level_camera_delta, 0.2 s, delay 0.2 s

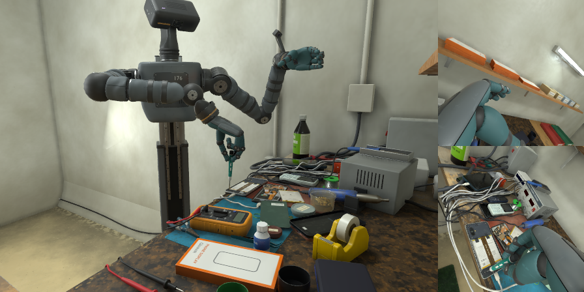R 33 222 843, 3 100 5, 100 -3 7, 3, tips 14 37 124, 24 56 126, 6 53 125, -10 41 61, -21 41 55. L 249 -70 923, -39 24 -89, -87 23 44, 96, tips 15 12 123, 21 -106 124, 4 -106 125, -13 -107 122, -28 -104 102. Camera 342, 0 22 98, 100 1 0

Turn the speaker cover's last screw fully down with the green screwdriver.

R496501499500562500497t499506498i499496499m500499499r500501499l500500499 L500500500500500500500
